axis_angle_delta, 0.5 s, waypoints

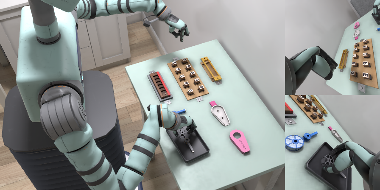R 404 -116 826, 0 0 -100, 97 23 0, 32, tips 14 14 104, 18 60 105, 3 58 105. L 484 255 934, 21 -15 -97, -79 56 -26, 0, tips 18 -37 67, 15 -39 104, 6 -36 63. Base. Camera 206 -812 1959, 5 62 -78, 98 -16 -6

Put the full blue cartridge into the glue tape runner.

right position: 0.5 0.5 2.2; gripper: 5.1; thumb: -0.1 -0.8 0.0; index: 0.0 1.1 0.0; middle: 0.0 1.3 0.0
left position: 0.0 0.0 0.0; rotation: -0.57 -0.78 -0.25 0.3; thumb: 0.1 0.0 0.1; index: 0.0 0.0 0.0; middle: 0.0 0.0 0.0
base: 0.0 0.0 0.0
